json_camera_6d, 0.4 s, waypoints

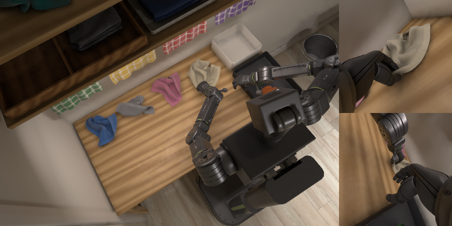R 394 -136 1491, 10 36 93, -94 -27 21, 42, tips 12 12 104, 17 66 105, 3 67 105, -11 67 102, -23 69 92. L 211 -140 1623, 3 25 97, 48 85 -23, 7, tips 13 -31 103, 17 -50 104, 4 -52 104, -10 -49 102, -23 -49 92. Base. Camera 2288, -10 -36 -93
{"right": {"position": [0.394, -0.136, 1.491], "rotation": [-0.326, 0.893, -0.311, -0.940, -0.271, 0.206], "gripper": 0.042, "thumb": [0.012, 0.012, 0.104], "index": [0.017, 0.066, 0.105], "middle": [0.003, 0.067, 0.105], "ring": [-0.011, 0.067, 0.102], "little": [-0.023, 0.069, 0.092]}, "left": {"position": [0.211, -0.140, 1.623], "rotation": [0.877, -0.471, 0.092, 0.479, 0.847, -0.230], "gripper": 0.007, "thumb": [0.013, -0.031, 0.103], "index": [0.017, -0.050, 0.104], "middle": [0.004, -0.052, 0.104], "ring": [-0.010, -0.049, 0.102], "little": [-0.023, -0.049, 0.092]}, "base": [0.000, 0.000, 0.000]}

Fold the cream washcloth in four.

{"right": {"position": [0.396, -0.136, 1.491], "rotation": [-0.326, 0.893, -0.311, -0.940, -0.271, 0.206], "gripper": 0.042, "thumb": [0.012, 0.012, 0.104], "index": [0.017, 0.066, 0.105], "middle": [0.003, 0.068, 0.105], "ring": [-0.011, 0.067, 0.102], "little": [-0.023, 0.070, 0.091]}, "left": {"position": [0.211, -0.138, 1.617], "rotation": [0.882, -0.463, 0.089, 0.471, 0.851, -0.232], "gripper": 0.000, "thumb": [0.014, -0.040, 0.100], "index": [0.017, -0.042, 0.103], "middle": [0.004, -0.048, 0.103], "ring": [-0.010, -0.045, 0.102], "little": [-0.023, -0.048, 0.092]}, "base": [0.000, 0.000, 0.000]}
